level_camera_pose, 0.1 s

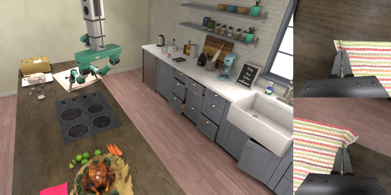R -705 1257 2463, 24 92 31, 73 4 -69, 3. L -996 1257 2155, -29 92 -26, -72 -4 69, 4. Base. Camera 2190, 1 54 84, 100 -1 0
R324814866524592531573504431003 L251814789471592474428496569004 B500500500

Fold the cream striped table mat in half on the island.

R324810866515591539572517432000 L251810788461591483429482568000
